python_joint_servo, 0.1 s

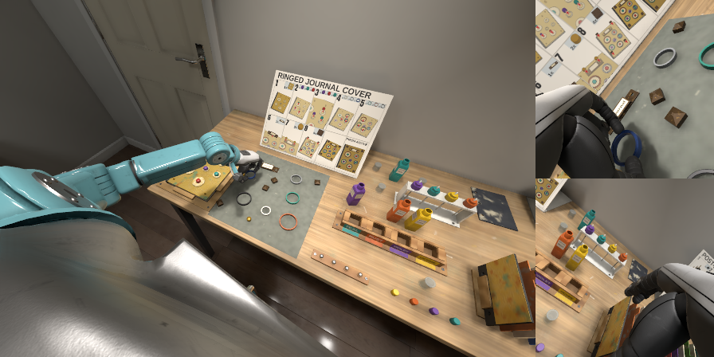R joints 18 53 -3 140 45 -97 39, 400 -304 229, 0 0 -100, 100 0 0, 96, tips 15 -12 123, 21 106 124, 4 106 125. L joints 14 54 -25 102 40 -50 22, 472 356 35, 1 0 -100, -99 13 -1, 20, tips 17 -22 107, 17 -70 108, 7 -45 63. Torso joints 350. Base. Head 34 51. Camera 117 42 598, 52 35 -78, 56 -83 0
right.servo_j([0.320, 0.926, -0.057, 2.435, 0.792, -1.699, 0.688])
right.gripper.move(0.096)
right.move_thumb(0.015, -0.012, 0.123)
right.move_index(0.021, 0.106, 0.124)
right.move_middle(0.004, 0.106, 0.125)
left.servo_j([0.252, 0.950, -0.438, 1.779, 0.697, -0.875, 0.378])
left.gripper.move(0.020)
left.move_thumb(0.017, -0.022, 0.107)
left.move_index(0.017, -0.070, 0.108)
left.move_middle(0.007, -0.045, 0.063)
torso.move(0.350)
base.move(0.000, 0.000, 0.000)
head.move(0.594, 0.889)

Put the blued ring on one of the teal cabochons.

left.servo_j([0.144, 1.115, -0.358, 1.828, 0.839, -0.800, 0.356])
left.gripper.move(0.005)
left.move_thumb(0.018, -0.033, 0.104)
left.move_index(0.019, -0.058, 0.104)
